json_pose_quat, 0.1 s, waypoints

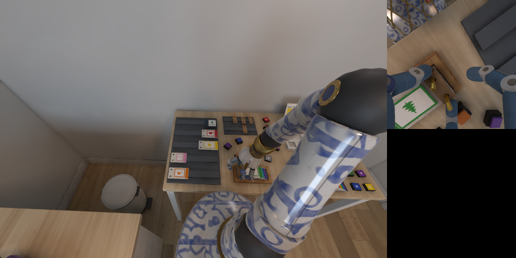R 342 -38 50, -3 28 -96, 90 42 10, 55, tips 0 -38 146, 27 16 145, -32 19 147. Base. Camera 16 153 743, 62 1 -78, 2 -100 0
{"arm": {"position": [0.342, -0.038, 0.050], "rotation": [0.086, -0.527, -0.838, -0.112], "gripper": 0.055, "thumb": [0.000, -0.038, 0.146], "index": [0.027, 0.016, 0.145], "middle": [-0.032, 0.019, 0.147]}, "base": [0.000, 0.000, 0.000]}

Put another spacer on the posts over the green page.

{"arm": {"position": [0.342, -0.038, 0.051], "gripper": 0.060, "thumb": [0.000, -0.041, 0.147], "index": [0.030, 0.017, 0.145], "middle": [-0.033, 0.019, 0.147]}, "base": [0.000, 0.000, 0.001]}
